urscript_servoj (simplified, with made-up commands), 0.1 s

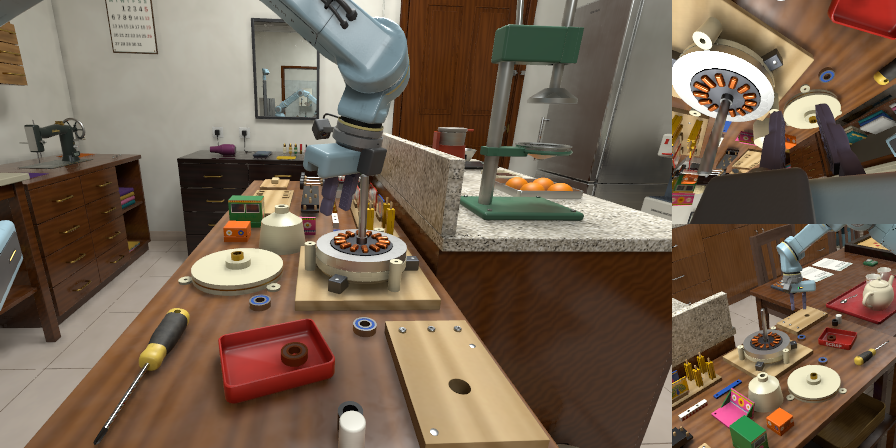R joints 8 49 -19 81 7 74 18, 618 -154 181, -6 22 -97, -97 -24 0, 29. Torso joints 583. Base. Camera 323 -576 312, 53 79 -31, 84 -55 2
servoj([0.1426, 0.8518, -0.3278, 1.4170, 0.1235, 1.2936, 0.3170])
rq_move(151)
set_torso([0.583])
set_base([0.000, 0.000, 0.0000])

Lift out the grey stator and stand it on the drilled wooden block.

servoj([0.0795, 0.8617, -0.2989, 1.2796, -0.0361, 1.3555, 0.1885])
set_base([0.000, 0.000, 0.0001])
